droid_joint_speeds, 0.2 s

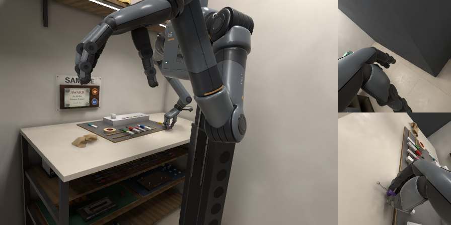R joints -24 81 -107 95 89 77 -32, -132 -475 26, 3 -14 -99, 98 21 0, 10, tips 17 33 123, 25 59 125, 6 59 125, -13 41 58. L joints 6 19 22 144 29 -115 5, 421 358 384, 1 0 -100, -100 0 -1, 96, tips 17 13 122, 29 -106 123, 6 -107 125, -18 -107 121. Torso joints 805. Base. Camera 502 704 402, -46 -87 -20, -89 44 11

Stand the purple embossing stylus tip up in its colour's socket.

[-0.02, 0.30, -0.05, 0.31, -0.12, 0.01, -0.05, 1.00, 0.000, 0.000, 0.000, 0.000, 0.000, 0.000, 0.000, 0.000, 0.000, 0.000, 0.000, 0.000, 0.00, 0.00, 0.00, -0.01, 0.00, 0.00, 0.00, 0.00, 0.000, 0.000, 0.000, 0.000, 0.000, 0.000, 0.000, 0.000, 0.000, 0.000, 0.000, 0.000, 0.000, 0.000, 0.000, 0.00]
